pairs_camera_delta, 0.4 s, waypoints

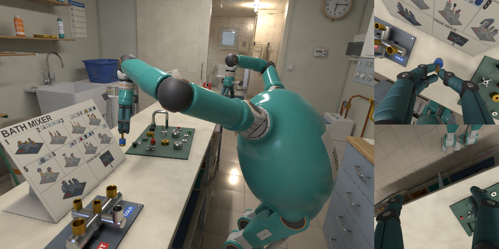R 236 -134 1347, -4 94 33, -58 25 -78, 126, tips 0 -75 146, 12 74 147, -12 74 147. L -232 18 849, -11 97 19, -17 -21 96, 0, tips 0 10 145, 12 -8 146, -12 -4 145. Base. Camera 501, 5 -94 -33

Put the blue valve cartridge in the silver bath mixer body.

R: position x=+0 y=+0 z=+0 rotation rx=+0.1 ry=+0.0 rz=+0.0 | L: position x=+30 y=+57 z=-142 rotation rx=+0.4 ry=-17.7 rz=-6.8 thumb thumb_x=+0 thumb_y=-3 thumb_z=-1 index index_x=+0 index_y=+5 index_z=-2 middle middle_x=+0 middle_y=-1 middle_z=+1 | base forward=+0 left=+0 turn_left=+0.0
